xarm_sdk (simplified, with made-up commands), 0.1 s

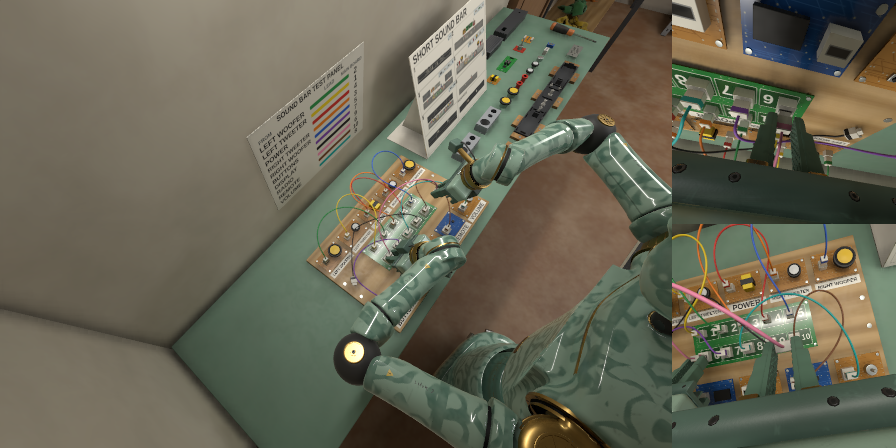R 566 -103 171, 48 8 -87, 17 -99 0, 17. L 541 84 58, 55 10 -83, -17 99 0, 17. Base. Camera 357 392 869, 40 -28 -87, -66 -75 -6
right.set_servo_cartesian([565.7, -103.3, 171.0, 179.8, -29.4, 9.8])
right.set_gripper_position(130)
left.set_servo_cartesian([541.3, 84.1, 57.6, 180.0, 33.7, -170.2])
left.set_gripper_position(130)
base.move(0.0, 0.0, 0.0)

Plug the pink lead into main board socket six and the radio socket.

right.set_servo_cartesian([565.8, -103.3, 171.0, 179.8, -29.4, 9.8])
right.set_gripper_position(0)
left.set_servo_cartesian([541.6, 84.0, 48.4, 180.1, 34.2, -170.1])
left.set_gripper_position(1)
